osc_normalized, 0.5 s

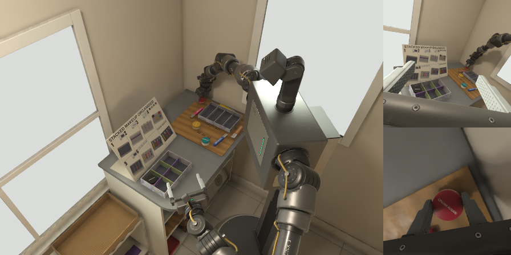R 230 -852 45, 14 -20 -97, -82 -57 0, 50. L 435 114 425, 18 -98 -7, -98 -19 8, 110. Base. Camera 479 778 1381, -8 -71 -70, -99 11 0

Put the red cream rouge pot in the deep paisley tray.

[0.207, 0.428, 0.262, 0.003, -0.005, -0.111, 0.27, 0.000, 0.000, 0.000, 0.000, 0.000, 0.000, -1.00, 0.000, 0.000, 0.000]
